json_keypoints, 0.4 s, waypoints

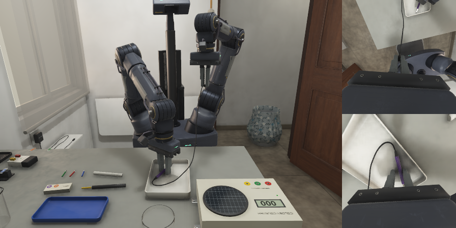R 520 -78 18, 0 0 -100, -71 -70 0, 22. L 358 101 293, 0 0 -100, -42 -91 0, 7. Camera 1217 -98 454, -95 7 -31, 8 100 -3
{"right": {"points": [519.8, -77.6, 138.0, 534.5, -63.4, 18.0, 504.9, -92.7, 18.1]}, "left": {"points": [358.1, 101.5, 413.1, 352.5, 89.4, 293.1, 363.7, 113.4, 293.0]}}

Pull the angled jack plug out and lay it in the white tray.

{"right": {"points": [518.8, -89.0, 188.2, 534.0, -74.4, 68.2, 504.6, -104.0, 68.2]}, "left": {"points": [358.1, 100.4, 412.8, 353.8, 91.1, 292.8, 362.4, 109.6, 292.8]}}
